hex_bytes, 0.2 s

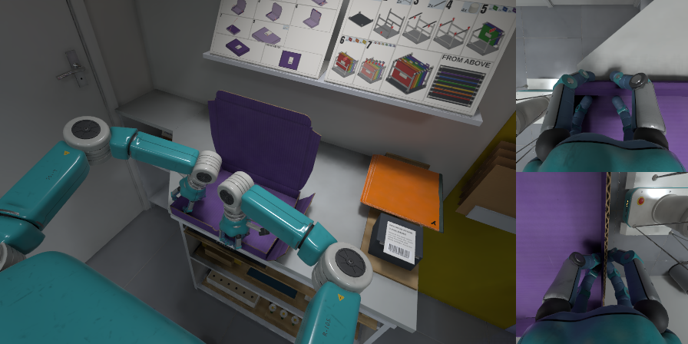R -32 662 429, -2 100 -3, -95 -3 -31, 0, tips 0 -5 121, 9 0 121, 0 9 121, -7 0 122. L -207 650 577, -45 87 22, -22 -35 91, 42, tips 0 24 125, 22 0 125, 0 -31 122, -32 0 122. Base. Camera 678, 4 67 74, 100 -6 0

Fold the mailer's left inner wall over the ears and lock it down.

800800800800800800FFF8008007F38008008008007FF7F380080080081380A81383D7C47FCCBB8007EB7F67D98067E680081A7F18238067EF800800800
